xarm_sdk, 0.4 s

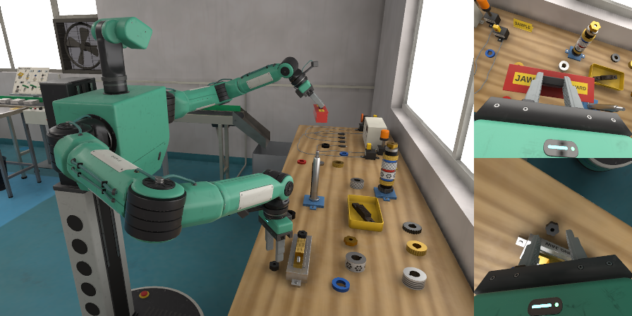R 587 -140 881, 1 1 -100, -61 80 0, 46. L 676 546 1166, 68 8 -73, 11 -99 0, 35. Base. Camera 694 -945 1467, -24 91 -35, 97 25 -1
right.set_servo_cartesian([587.2, -139.6, 881.0, 179.8, 0.6, -142.7])
right.set_gripper_position(356)
left.set_servo_cartesian([675.7, 546.1, 1165.6, 179.8, -43.1, 6.7])
left.set_gripper_position(271)
base.move(0.0, 0.0, 0.0)

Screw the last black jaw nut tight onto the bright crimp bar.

right.set_servo_cartesian([587.8, -139.7, 872.4, 179.8, 0.5, -142.8])
right.set_gripper_position(327)
left.set_servo_cartesian([675.4, 545.8, 1166.1, 179.8, -43.1, 6.7])
left.set_gripper_position(194)
base.move(0.0, -0.2, 0.0)
